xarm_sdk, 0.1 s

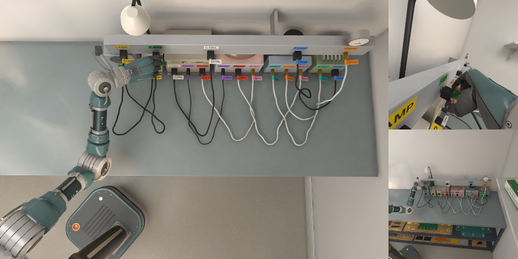R 168 -828 1082, 1 -62 -79, -59 -64 49, 23, tips 15 21 125, 15 74 125, 6 44 74, -10 40 66, -22 39 60. Base. Camera -196 -616 2125, 8 -11 -99, -76 -65 0
arm.set_servo_cartesian([168.0, -828.4, 1081.5, 147.9, -21.8, -29.7])
arm.set_gripper_position(203)
arm.move_thumb(14.8, 20.7, 124.7)
arm.move_index(15.3, 73.8, 125.5)
arm.move_middle(6.1, 43.6, 74.2)
arm.move_ring(-9.8, 40.3, 65.7)
arm.move_little(-21.5, 39.1, 59.7)
base.move(0.0, 0.0, 0.0)

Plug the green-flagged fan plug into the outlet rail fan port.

arm.set_servo_cartesian([161.2, -819.8, 1081.4, 141.6, -17.8, -26.5])
arm.set_gripper_position(134)
arm.move_thumb(14.8, 26.1, 124.7)
arm.move_index(15.3, 69.2, 125.4)
arm.move_middle(6.0, 43.7, 74.4)
arm.move_ring(-9.9, 40.2, 66.1)
arm.move_little(-20.9, 39.3, 59.0)
base.move(0.2, 0.0, 0.0)
